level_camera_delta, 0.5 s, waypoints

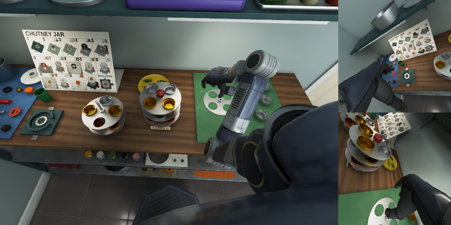R 185 491 429, 8 99 10, -75 0 66, 42, tips 15 7 124, 15 86 126, 6 44 74, -9 40 66, -21 39 59. L -511 262 207, 0 100 0, 38 0 -92, 96, tips 15 12 123, 21 -106 124, 4 -106 125, -13 -107 122, -28 -104 102. Base. Head -22 57. Camera 656, 0 84 54, 100 0 0

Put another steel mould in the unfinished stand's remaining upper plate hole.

R686557473504522495499t500501500m500500500r500500500l499500499 L500500500 B500500500
